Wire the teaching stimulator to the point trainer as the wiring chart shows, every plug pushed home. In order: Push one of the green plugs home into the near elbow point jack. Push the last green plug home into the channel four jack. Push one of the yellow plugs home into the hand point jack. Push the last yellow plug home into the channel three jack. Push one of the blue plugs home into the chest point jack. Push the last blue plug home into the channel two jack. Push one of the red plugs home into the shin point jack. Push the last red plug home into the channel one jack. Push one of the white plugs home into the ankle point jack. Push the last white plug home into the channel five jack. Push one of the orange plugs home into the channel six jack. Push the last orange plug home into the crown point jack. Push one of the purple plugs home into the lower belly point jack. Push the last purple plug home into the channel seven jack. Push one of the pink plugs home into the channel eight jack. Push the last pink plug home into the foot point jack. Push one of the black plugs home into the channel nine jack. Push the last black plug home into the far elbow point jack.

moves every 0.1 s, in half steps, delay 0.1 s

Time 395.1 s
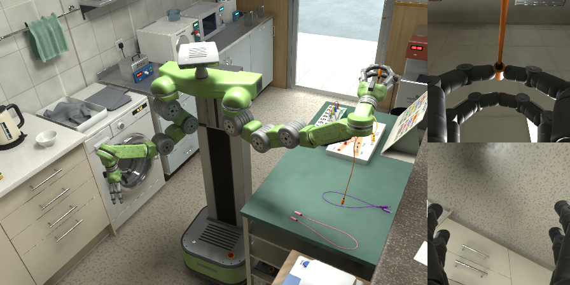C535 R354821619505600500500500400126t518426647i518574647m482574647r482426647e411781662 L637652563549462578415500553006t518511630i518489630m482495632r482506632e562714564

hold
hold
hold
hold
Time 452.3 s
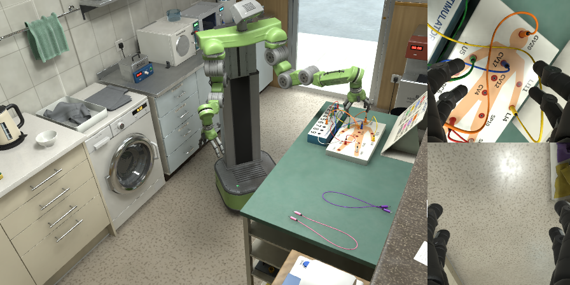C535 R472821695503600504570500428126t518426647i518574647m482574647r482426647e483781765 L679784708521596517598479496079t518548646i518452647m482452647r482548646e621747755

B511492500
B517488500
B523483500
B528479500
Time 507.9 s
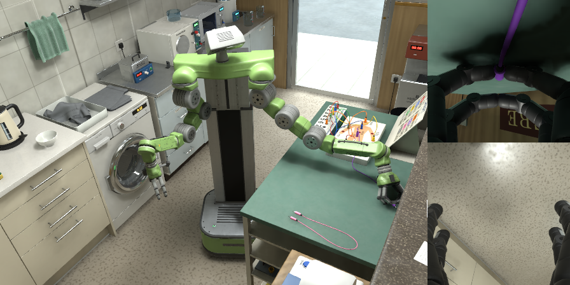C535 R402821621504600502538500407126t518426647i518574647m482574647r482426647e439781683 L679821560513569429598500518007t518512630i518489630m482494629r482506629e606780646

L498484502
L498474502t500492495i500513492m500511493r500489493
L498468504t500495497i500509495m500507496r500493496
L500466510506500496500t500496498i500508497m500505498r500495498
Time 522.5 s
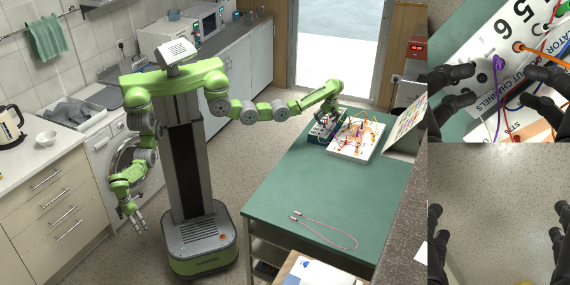C535 R379821562503600503569500428126t518426647i518574647m482574647r482426647e391781633 L637797708495598521597500522053t519534634i518465634m482465634r482535634e567759685

L496486500t500513513i500487513m500487513r500513513
L498484500i500491507r500509507
L498486502
L498486502
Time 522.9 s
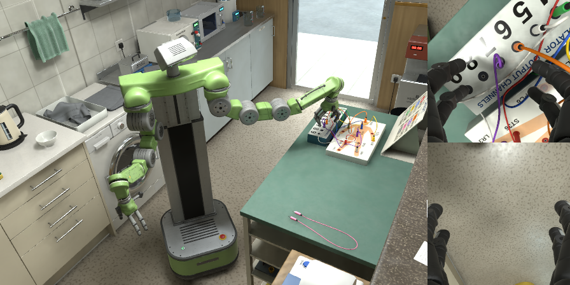C535 R379821562503600504569500428126t518426647i518574647m482574647r482426647e391781633 L637794708495598521597500522078t519547647i518453646m482452647r482548647e567757685

Re500502500 L498486502t500501500e498482500
L496484500
L496484502
L496486500502500500500
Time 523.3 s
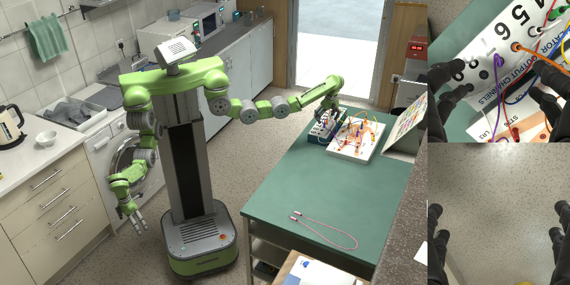C535 R379821562503600503569500428126t518426647i518574647m482574647r482426647e391781633 L637792708495598521597500522079t519548647i518453646m482452647r482548647e567754685

L496478498514500503500
L494476492528500507500
L487480481534500508500
L479486471536500508500
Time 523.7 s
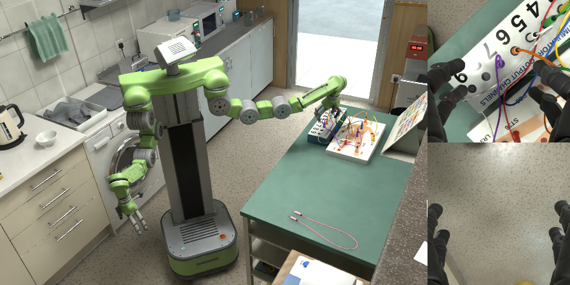C535 R379821562503600503569500428126t518426647i518574647m482574647r482426647e391781633 L635787705491591540597500522079t519548647i518453646m482452647r482548647e568754679

L468492456536500508500
L461494444532500508500
L453498436524500507500
L453498434518498505500
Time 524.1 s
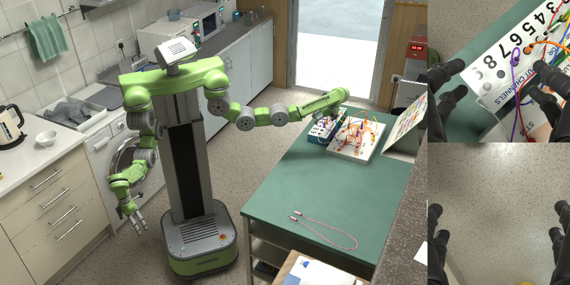C535 R379821562503600504569501428126t518426647i518574647m482574647r482426647e391781633 L628786695488581557598499522079t519548647i518453646m482452647r482548647e562755667

L470498458
L489500489502500502500
L498500502
hold
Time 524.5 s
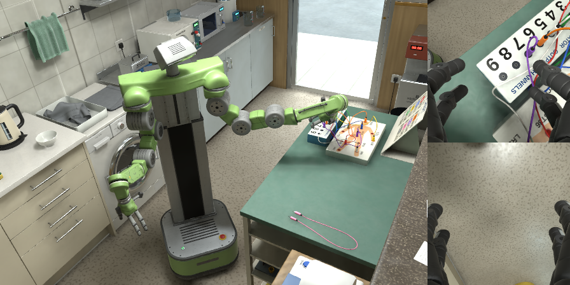C535 R379821562503600503569500428126t518426647i518574647m482574647r482426647e391781633 L624786690487579561598499522079t519548647i518453646m482452647r482548647e558754663

hold
B498505496
B494514490
B490524482
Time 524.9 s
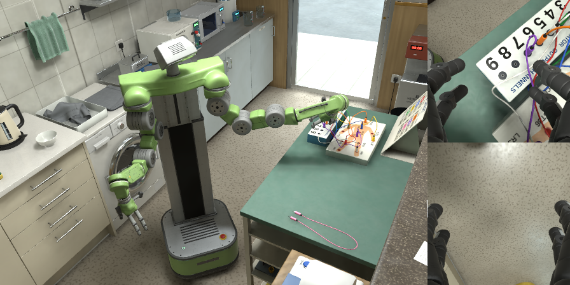C535 R379822564503600504568500427126t518426647i518574647m482574647r482426647e392781635 L626785688488578561598499521079t519548647i518453646m482452647r482548647e560753663

B486533476
B483541470
L504504504 B480548465
B478553461
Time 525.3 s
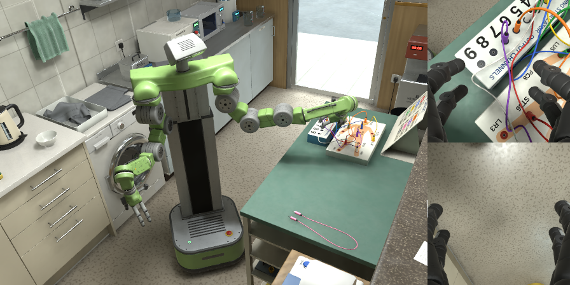C535 R386821585504600503560500420126t518426647i518574647m482574647r482426647e404781651 L644786682494579561599500510079t519548647i518453646m482452647r482548647e574753664

B477557459
B477559457
B477558457
B477556458
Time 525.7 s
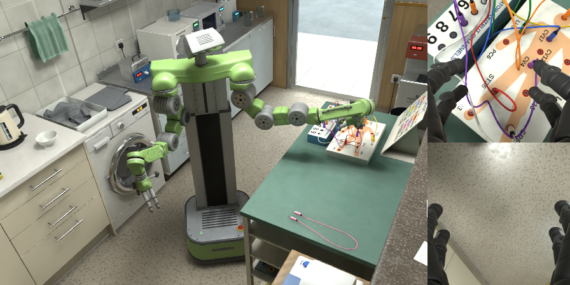C535 R395821605504600503551500414126t518426647i518574647m482574647r482426647e422781671 L663786672501579562600500499079t519548647i518453646m482452647r482548647e593753661

B478553461
B481548465
B483541470
B486534475
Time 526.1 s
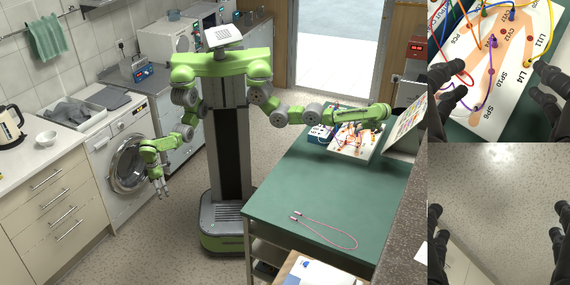C535 R406821624504600502541500409126t518426647i518574647m482574647r482426647e440781686 L680786661508579561599500488079t519548647i518453646m482452647r482548647e608753658

B490525481
B494515489
hold
hold
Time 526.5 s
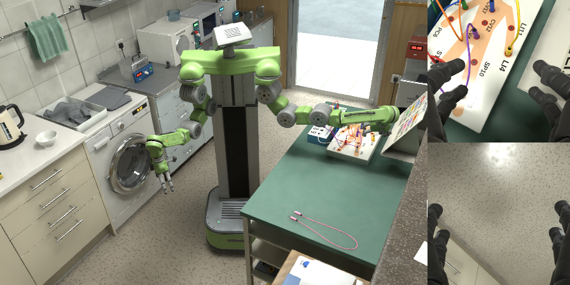C535 R410821630504600502538500407126t518426647i518574647m482574647r482426647e447781691 L685786656510579561599500484079t519548647i518453646m482452647r482548647e614753656

hold
hold
hold
hold
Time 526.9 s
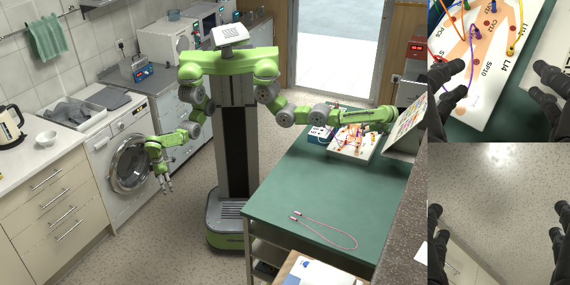C535 R410821629504600502538500407126t518426647i518574647m482574647r482426647e447781691 L685786656510579561599500484079t519548647i518453646m482452647r482548647e614753656

hold
hold
L494496500498502500500i500501500r500499500
L485496489490512498500t500494497i500507496m500506498r500494497
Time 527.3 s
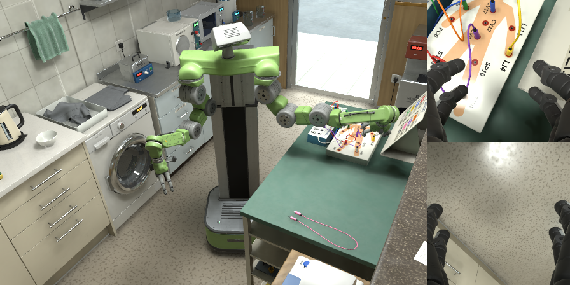C535 R410821629504600502538500407126t518426647i518574647m482574647r482426647e447781691 L685786656510579561599500484079t519548647i518453646m482452647r482548647e613754657

L471494479480522495500t500490491i500512488m500511490r500488489e457526516
L454498466476528495500t500489488i500513485m500512487r500487486
L440500451476528495500t500488487i500511489m500512487r500488488
L431506440476528499500t500490491i500511494m500511492r500490493
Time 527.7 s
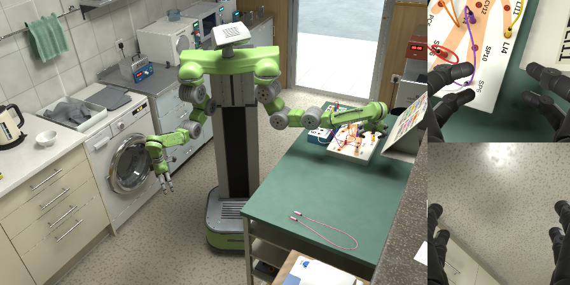C535 R410821630504600502538501407126t518426647i518574647m482574647r482426647e447781691 L676786648524587544593491465050t519534635i518468632m482466635r482532633e601761660

L427508436478530503500t500494496i500511498m500511496r500490497
L425510434480528505500t500497499i500506500m500509499r500494499
L421512432480528505500t500497500i500505500r500495500
L419514432480528507500t500495500i500504500m500505500r500495500
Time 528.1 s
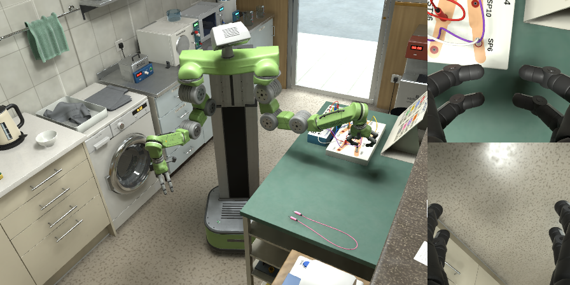C535 R410821629504600502538501407126t518426647i518574647m482574647r482426647e447781691 L660788633531592523584486447034t519527631i518477631m482478631r482524631e588766662

L419514432482528509500t500494500
L419514432483528511500t500497499i500502499m500502499r500498499
L419514432485528511500t500493497i500509495m500509495r500491495
L421514432485528511500t500497500i500501500m500501500r500499500
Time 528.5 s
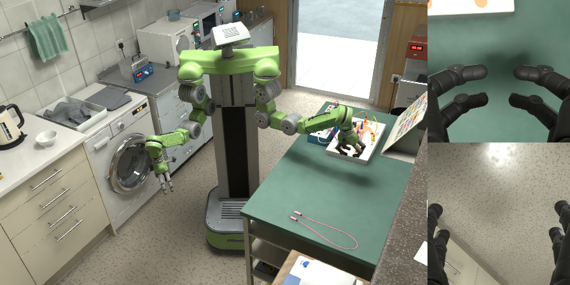C535 R410821629504600502538501407126t518426647i518574647m482574647r482426647e447781691 L639792615527596503570483430019t519520629i518484628m482484628r482516628e579769664

L421516432487528513500t500497499i500505498m500505498r500495498
L419516432487528515500t500494497i500509496m500509496r500490496
L419518432489528515500t500500501i500497502m500497502r500503502
L419518432491530518500m500494503
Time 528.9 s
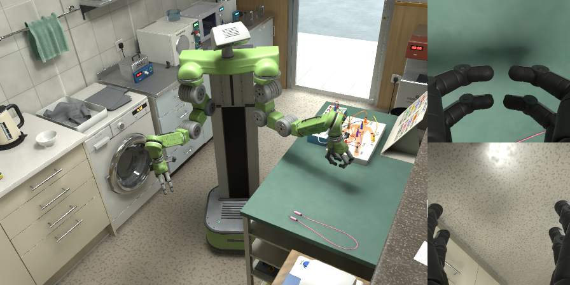C535 R410821629504600502538500407126t518426647i518574647m482574647r482426647e447781691 L624795601518598491557483420011t519515628i518489627m482489627r482511627e574770662

L421516432491530518500
L421518432491528518500
L419518432493528520500r500501500
L421518432495530522500
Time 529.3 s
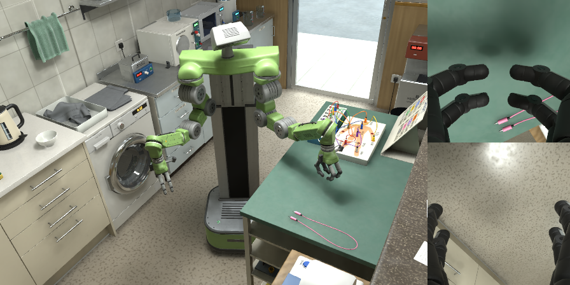C535 R410821629504600502538500407126t518426647i518574647m482574647r482426647e447781691 L606799586502599484540485410021t519519631i518481631m482481631r482519631e572770658

L421518432497532522500
L423518436499530522500
L427518436499530524500
L431518440501530524500
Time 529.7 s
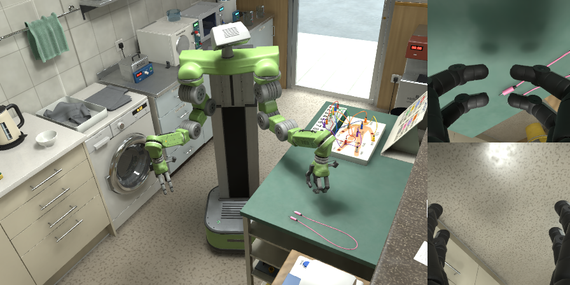C535 R410821629504600502538500407126t518426647i518574647m482574647r482426647e447781691 L588804571482597486520490403022t519519631i518481631m482481631r482519631e572767647

L437516445503528524500
L444516451505528524500
L452516460507528524500
L463516470507528524500
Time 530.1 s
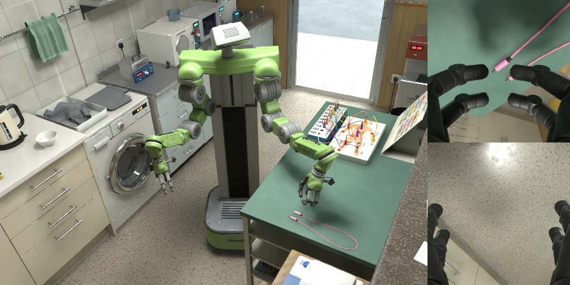C535 R410821629504600502538500407126t518426647i518574647m482574647r482426647e447781691 L574808560461592500497498400022t519519631i518481631m482481631r482519631e573762634

L477512479507526522500e517480447
L488506491503516514500
L496500500500504504500
hold
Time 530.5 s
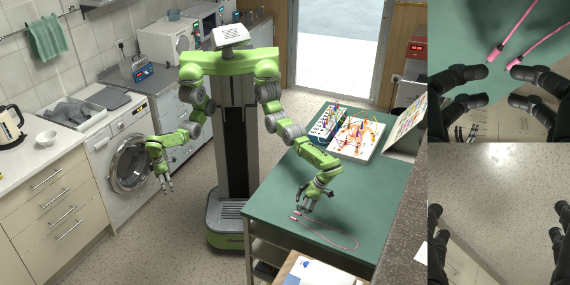C535 R410821629504600502538500407126t518426647i518574647m482574647r482426647e447781691 L572809558453588506487500401022t519519631i518481631m482481631r482519631e576759627

hold
hold
hold
L500500500
